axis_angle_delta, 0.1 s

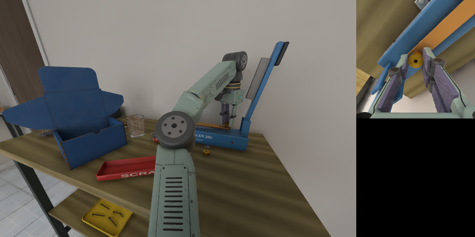R 783 -131 1185, 6 -6 -100, 83 56 1, 24. Base. Camera 249 14 1386, 93 15 -35, 16 -99 0

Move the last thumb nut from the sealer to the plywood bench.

position: -0.1 0.0 0.4; rotation: -0.45 -0.23 0.86 1.3; gripper: 1.6
base: 0.0 0.0 0.0
